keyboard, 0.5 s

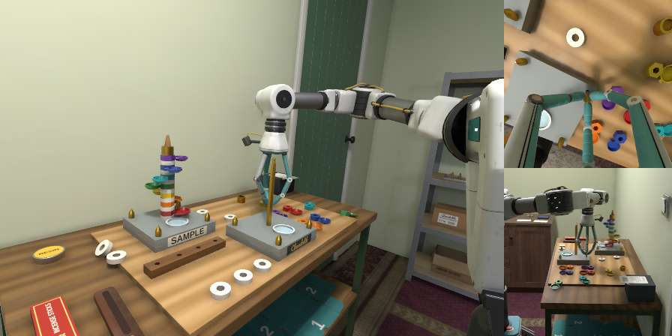R 66 229 724, 0 100 1, 71 0 71, 9, tips 0 -12 199, 8 5 199, -10 6 199. Base. Camera 310, 1 18 98, 100 -7 0

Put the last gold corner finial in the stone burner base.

> f10 w1 x9
